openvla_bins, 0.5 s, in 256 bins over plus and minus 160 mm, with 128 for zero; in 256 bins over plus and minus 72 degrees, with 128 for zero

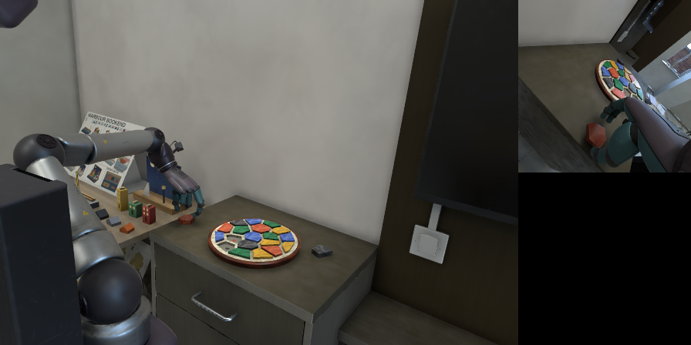R -223 115 1191, -7 94 32, 92 18 -35, 54, tips 15 12 125, 24 81 126, 6 81 125, -10 40 66, -22 39 59. Base. Camera 548, 6 -94 -32

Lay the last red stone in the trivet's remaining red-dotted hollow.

127 144 133 128 127 128 129 128 130 128 128 126 128 128 126 128 128 128 129 128 128 128 128 128 128
